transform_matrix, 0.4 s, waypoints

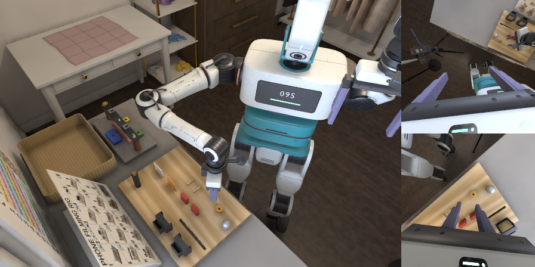R 395 -170 127, -1 0 -100, 98 20 -1, 43. L 325 183 536, 0 0 -100, 0 -100 0, 128. Base. Camera 915 -40 1052, -63 -22 -75, -32 95 -1
right matrix: -0.201 0.980 -0.007 0.395 0.980 0.201 -0.001 -0.170 0.000 -0.007 -1.000 0.127; gripper: 0.043
left matrix: 1.000 0.001 0.001 0.325 0.001 -1.000 -0.001 0.183 0.001 0.001 -1.000 0.536; gripper: 0.128
base: 0.000 0.000 0.000

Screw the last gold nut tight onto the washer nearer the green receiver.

right matrix: -0.310 0.951 0.000 0.408 0.951 0.310 -0.002 -0.143 -0.002 -0.001 -1.000 0.082
left matrix: 1.000 0.001 0.000 0.325 0.001 -1.000 -0.002 0.183 0.000 0.002 -1.000 0.536
